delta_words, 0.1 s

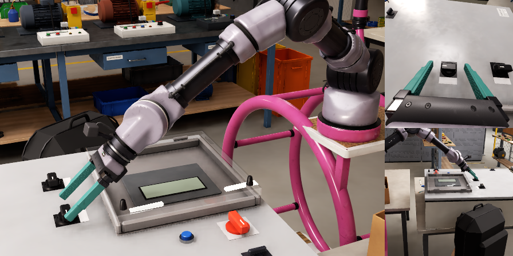R -260 546 918, -70 67 -26, -34 0 94, 80. Camera 1583, 0 38 92, 100 0 0

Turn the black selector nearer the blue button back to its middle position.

R right 16 up 29 away 5
